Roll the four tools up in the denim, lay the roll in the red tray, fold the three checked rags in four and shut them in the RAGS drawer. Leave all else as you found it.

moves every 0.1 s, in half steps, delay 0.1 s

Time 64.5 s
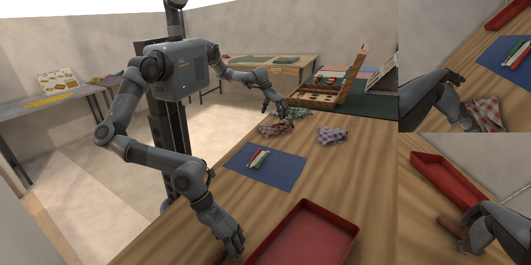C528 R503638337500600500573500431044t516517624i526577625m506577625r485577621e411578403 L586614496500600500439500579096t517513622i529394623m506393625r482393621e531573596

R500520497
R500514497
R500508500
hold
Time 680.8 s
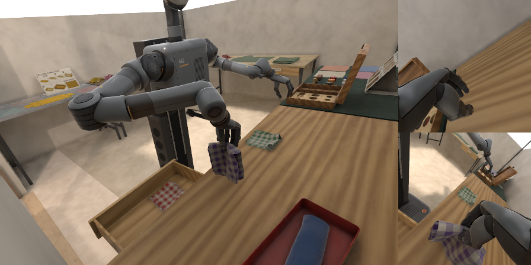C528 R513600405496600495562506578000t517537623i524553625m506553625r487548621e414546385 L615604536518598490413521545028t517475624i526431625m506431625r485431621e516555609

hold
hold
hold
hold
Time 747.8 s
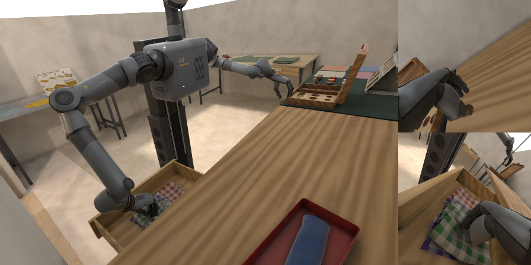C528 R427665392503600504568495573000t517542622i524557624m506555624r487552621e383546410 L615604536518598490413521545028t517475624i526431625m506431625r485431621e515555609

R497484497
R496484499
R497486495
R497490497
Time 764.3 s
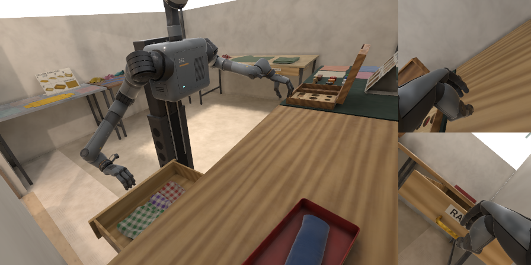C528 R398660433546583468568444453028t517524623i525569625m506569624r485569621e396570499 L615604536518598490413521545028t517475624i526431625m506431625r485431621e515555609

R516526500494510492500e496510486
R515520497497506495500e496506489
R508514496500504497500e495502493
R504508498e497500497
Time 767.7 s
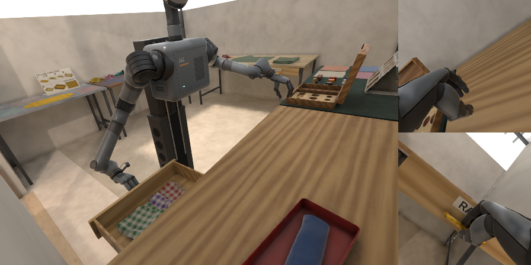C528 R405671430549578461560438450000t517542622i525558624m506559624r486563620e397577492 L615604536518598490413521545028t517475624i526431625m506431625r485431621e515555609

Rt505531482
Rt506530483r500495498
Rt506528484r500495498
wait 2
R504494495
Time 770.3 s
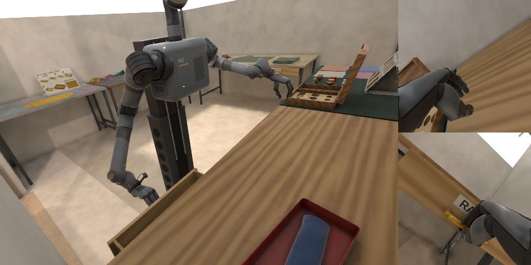C528 R436673405549578460560437450000t516543622i524551622m506552622r487552619e399582487 L614604537518598490413521545028t517475624i526431625m506431625r485431621e515555609

R541490464e496506483
R540490465e499508486
R540490465e500510487
R540490465e500510484
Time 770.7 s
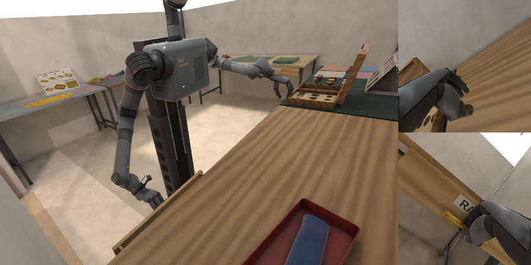C528 R442673399549578460560437451000t516544622i524551622m506552622r487552619e399584484 L615604537518598490413521545028t517475624i526431625m506431625r485431621e515555609

R540490465e500508484
R533488470e502506486
R528488476e499504489
R520490483
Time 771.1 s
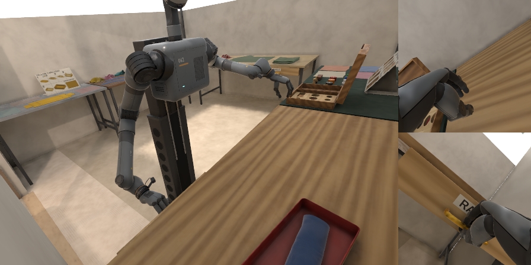C528 R447673395549578460560437451000t516543622i524551622m506552622r487552619e400586482 L615604537518598491413521545028t517475624i526431625m506431625r485431621e515555609

Rr500499500
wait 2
R512488489r500498499
R514488486
R519490484
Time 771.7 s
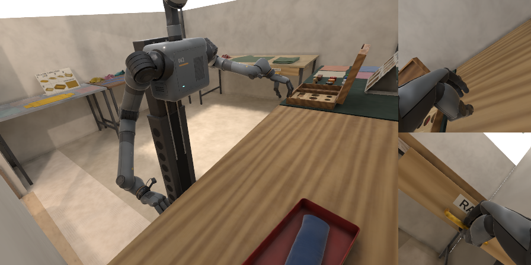C528 R448673394549578460560437451000t516543622i524551622m506552622r487551619e401586481 L615604537518598490413521545028t517475624i526431625m506431625r485431621e515555609

R520490483r500499500
R519488484
R516488484
R514488486r500498499
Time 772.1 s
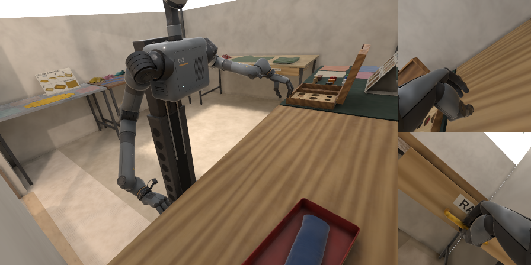C528 R450673393549578460560437451000t516543622i524551622m506552622r487551619e401587480 L615604537518598490413521545028t517475624i526431625m506431625r485431621e515555609

hold
hold
hold
R512490489
R513490488
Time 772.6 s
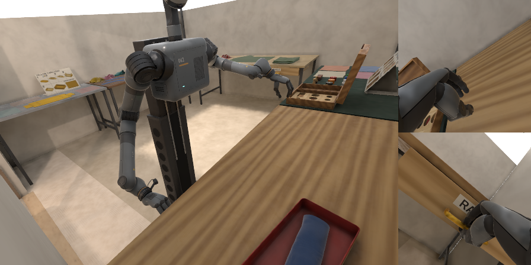C528 R451673392549578460560437451000t516543622i524551622m506552622r487551619e401587480 L615604537518598491413521545028t517475624i526431625m506431625r485431621e515555609

R516490484
R520490483498500499500
R521490481r500499500
R520490483
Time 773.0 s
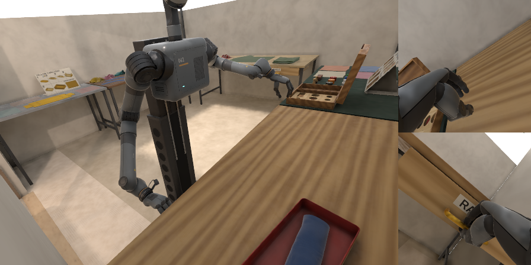C528 R452673391549577459560437451000t515544622i524551622m506552622r487550619e402588479 L615604537518598490413521545028t517475624i526431625m506431625r485431621e515555609

R520492483
R520492483r500498499
R516492484
R514492486
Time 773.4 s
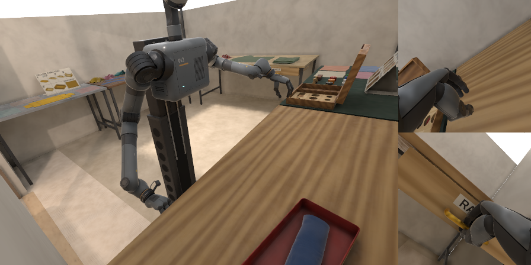C528 R454673389549577459560437451000t515544621i524551622m506552622r487549619e402589478 L615604537518598490413521545028t517475624i526431625m506431625r485431621e515555609

hold
hold
R512490489
R509490492t505520490i500494497m500501500r500505501
R507492495t502499499i501507501m500510502r499509501
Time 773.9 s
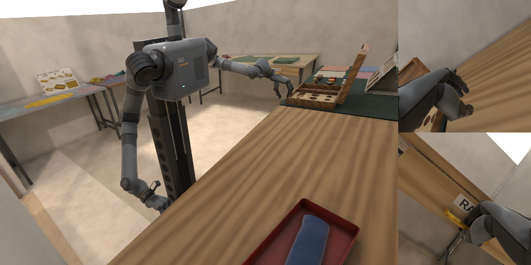C528 R454673389549577459559436451000t515544621i524551622m506552622r487549619e402589478 L615604537518598490413521545028t517475624i526431625m506431625r485431621e515555609

R501492498t501483502i501516502m500515502r498518502
R497494503t501481502i501516502m500514502
R494498508t501482502m500514503r499510501
R495502506t500493501m500512503 L501502498
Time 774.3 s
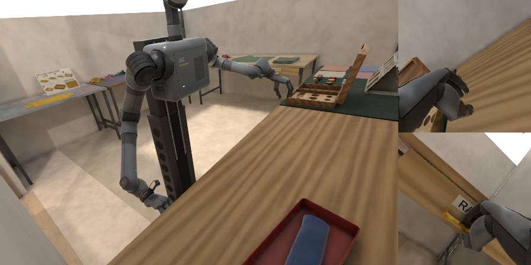C528 R453672390549577459559436451020t517528623i525566624m506562623r486566621e402589478 L615604537518598491413521544028t517475624i526431625m506431625r485431621e515555609

R497502503t500499500m500510502e491498498
hold
hold
Rt500501500
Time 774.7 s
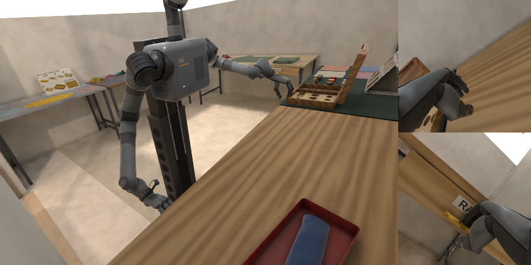C528 R453672390549577459559436451029t517524624i525568624m506570625r485569621e401588479 L615604536518598490413521544028t517475624i526431625m506431625r485431621e515555609

hold
L500502500
R499498502m500503501
R497492503
R492484506
R488480508m500500499
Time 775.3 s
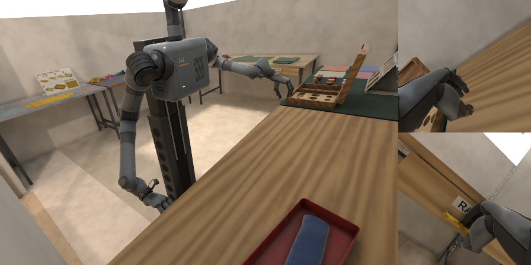C528 R452671391549577459559436451029t517525624i525568624m506572625r485569621e401587480 L615604536518598491413521545028t517475624i526431625m506431625r485431621e515555609

R485480511m500497499
R485482511m500496499
R487480510
R487482510
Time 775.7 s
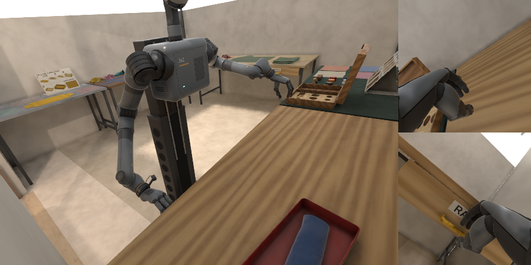C528 R449666393549577459559436451028t517525624i525568624m506570625r485569621e398584483 L615604536518598490413521545028t517475624i526431625m506431625r485431621e515555609

R489486509
R492490506
R495496503
hold
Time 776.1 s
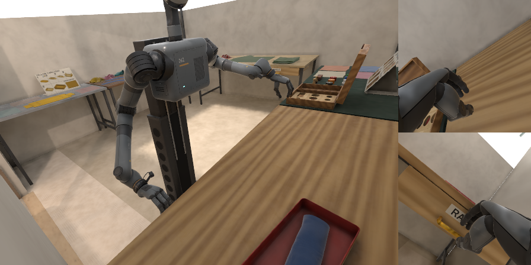C528 R447663395549577459559436451027t517525624i525568624m506569624r485569621e397581486 L615604536518598490413521545028t517475624i526431625m506431625r485431621e515555609

hold
R496498502500498500500t500497500i500503500m500503500r500503500 L497500503t500503500i500497500m500497500r500497500
R490492505t500491500i501509500m500509500r499509500 L492498506t500508500i501492500m500492500r499492500
R484488507502498501500t500486500i501514500m500514500r499513500 L488494508t500513500i501487500m500487500r499487500
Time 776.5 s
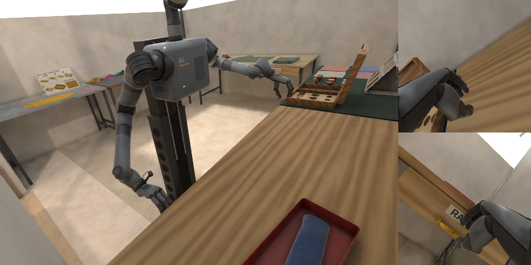C528 R446662395549577460560436451031t517523624i526570624m506571624r485570621e396581486 L614604537518598491413521545031t517477624i526429625m506429625r485429621e515555609

R478486508503496503500t500483500i502516500m500516500r499515500e477478502 L485492511t500516500i502484500m500484500r499486500
R475484508t500482500i502517500m500517500r498517500e476476501 L485492511t500518500i502483500m500483500r498483500
R478482508502496501500t500482500i502517500m500517500r499516500 L487494510t500518500i502483500m500483500r498482500
R478484508502496504500t500483499i502516500m500517500r499515500 L488496508t500518499i502484500m500482500r498482500
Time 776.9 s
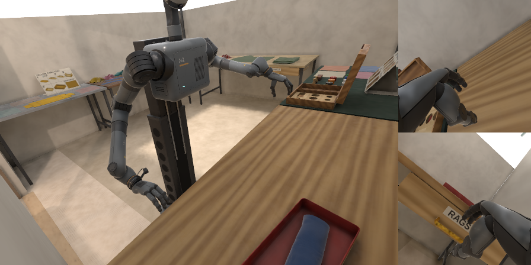C528 R442658397549578462562438452072t517503624i528591625m506591625r484590621e392576487 L611602539518598490413521545070t517496624i528409625m506409625r484410621e511553610

R476484506502496504500t500487498i501512499m500513500r499513500 L489496509t500513498i501488499m500486500r499489500
R475484508503496503500r499509500 L491496508i501493498r499493499
R475486508503496503500 L493498505
R476486506503496503500 L497498503
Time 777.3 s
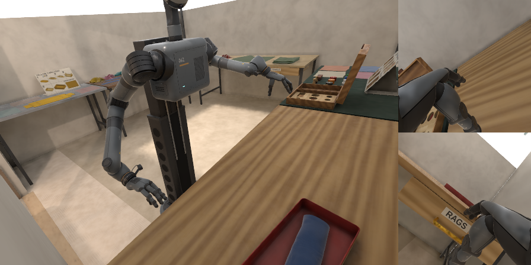C528 R436654399548580465565440453096t517488622i529605624m506606625r482606621e389572488 L609600541518598490413521545096t517512622i529396624m506393625r482395621e508551611

R476486506503496503500 L499500502r500499500
R476486506502496504500
R475486505502496504500
R475486505502494504500
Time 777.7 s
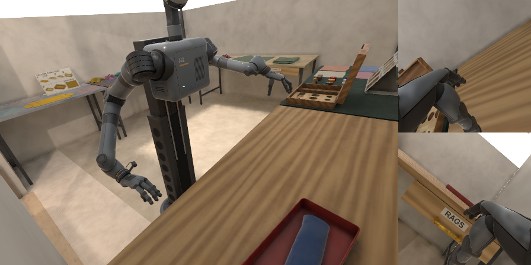C528 R431651400547582468568443453096t517487622i529605624m506607625r482607621e386567488 L609600541518598490413521545096t517513622i529398625m506393625r482393621e508551611

R473486504503494503500
R473488504503496503500e495488503
R475488502502496504500e505498512
R479490503502496504500e510502513
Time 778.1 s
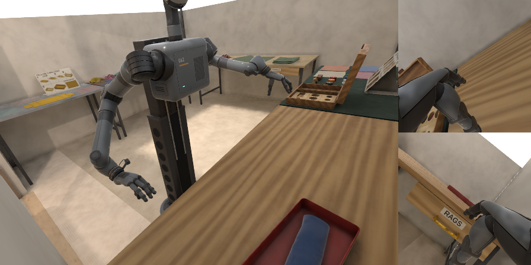C528 R425648401546584471571446455096t517487622i529605624m506607625r482607621e383564489 L609600541518598490413521545096t517513622i529398625m506393625r482393621e508551611

R485494503e508502509
R492498501502498501500e505502504
Re502500501
hold
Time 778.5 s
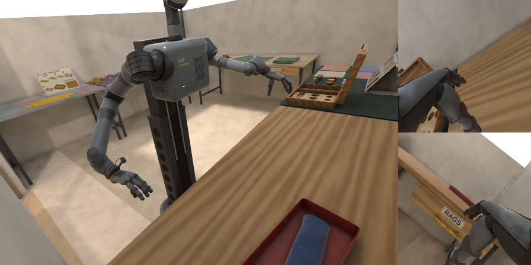C528 R422646402545585473573447456096t517487622i529605624m506607625r482607621e385564491 L609600541518598490413521545096t517513622i529398625m506393625r482393621e508551611

hold
hold
hold
hold
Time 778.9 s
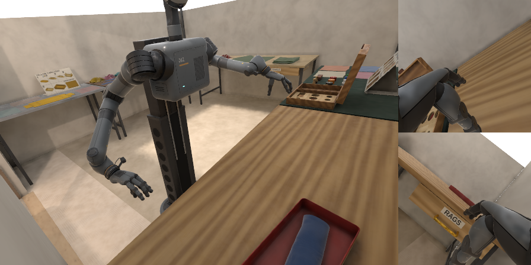C528 R422646402545585473573447456096t517487622i529605624m506607625r482607621e385564491 L609600541518598490413521545096t517513622i529398625m506393625r482393621e508551611

hold
hold
hold
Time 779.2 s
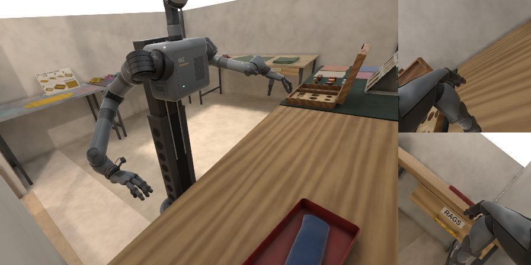C528 R422646402545585473573447456096t517487622i529605624m506607625r482607621e385564491 L609600541518598490413521545096t517513622i529398625m506393625r482393621e508551611

hold
hold
hold
hold
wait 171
done
